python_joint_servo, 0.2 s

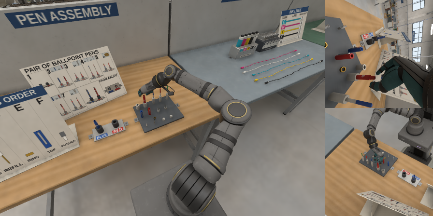R joints 72 70 89 91 -30 52 -95, 558 -30 104, 52 9 -85, 0 99 11, 14, tips 13 21 105, 12 58 106, 6 37 62. Torso joints 494. Base. Camera 11 123 615, 60 -29 -74, -44 -90 0
arm.servo_j([1.261, 1.226, 1.559, 1.593, -0.532, 0.904, -1.654])
arm.gripper.move(0.014)
arm.move_thumb(0.013, 0.021, 0.105)
arm.move_index(0.012, 0.058, 0.106)
arm.move_middle(0.006, 0.037, 0.062)
torso.move(0.494)
base.move(0.000, 0.000, 0.000)

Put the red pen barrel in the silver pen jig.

arm.servo_j([1.262, 1.253, 1.525, 1.617, -0.549, 0.867, -1.674])
